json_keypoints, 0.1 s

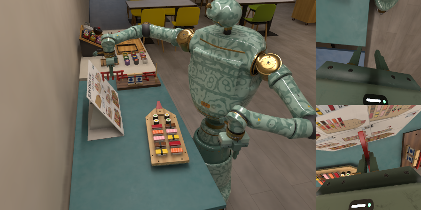R 371 -567 1032, -1 -1 -100, -54 -84 1, 9. L 389 300 977, 0 1 -100, -79 61 1, 39. Base. Camera 1088 577 1713, -58 -58 -57, -72 70 1
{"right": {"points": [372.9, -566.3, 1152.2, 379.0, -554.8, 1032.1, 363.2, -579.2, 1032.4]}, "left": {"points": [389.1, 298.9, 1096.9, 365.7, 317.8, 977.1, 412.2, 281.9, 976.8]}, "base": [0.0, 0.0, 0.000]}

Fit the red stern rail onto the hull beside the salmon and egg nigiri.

{"right": {"points": [403.9, -511.9, 1155.3, 407.9, -503.7, 1035.3, 396.9, -520.4, 1035.4]}, "left": {"points": [389.2, 299.1, 1096.9, 365.8, 317.8, 977.0, 412.3, 281.9, 976.8]}}
